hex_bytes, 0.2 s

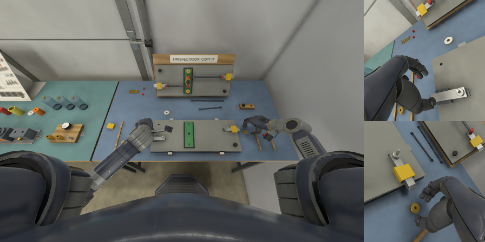R 389 648 312, 0 100 0, -50 0 87, 37, tips 15 21 124, 24 73 126, 7 73 125, -10 40 66, -22 39 59. L -164 598 277, -4 100 2, 27 3 -96, 51, tips 15 -14 124, 24 -80 125, 7 -80 125, -10 -40 66, -22 -39 59. Base. Head 0 60. Camera 692, 0 87 50, 100 0 0

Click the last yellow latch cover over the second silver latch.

8008008008008008009CE8008008008008008008008008008008008008008008005D76998257F980F53B752800800800800800800800800800800800800800800800800800800800800
